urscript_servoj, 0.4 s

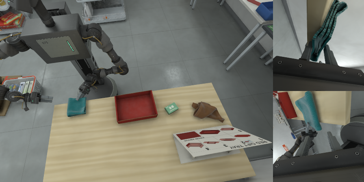R joints 84 63 -109 125 -24 13 -30, 404 -169 87, 1 82 -58, -1 -58 -82, 50. L joints 15 29 -85 124 49 -27 -77, 402 13 12, 80 -58 -18, 21 -1 98, 33. Torso joints 681. Base. Camera 905 444 995, -45 5 -89, 16 99 -2
servoj([1.4679, 1.0914, -1.8955, 2.1843, -0.4237, 0.2220, -0.5249]) # right
rq_move(138) # right
servoj([0.2546, 0.4984, -1.4891, 2.1597, 0.8477, -0.4706, -1.3385]) # left
rq_move(178) # left
set_torso([0.681])
set_base([0.000, 0.000, 0.0000])

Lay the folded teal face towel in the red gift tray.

servoj([1.4675, 1.0907, -1.8957, 2.1826, -0.4236, 0.2233, -0.5251]) # right
servoj([0.2576, 0.4996, -1.4892, 2.1549, 0.8434, -0.4650, -1.3287]) # left
rq_move(208) # left
set_base([0.000, 0.000, -0.0004])
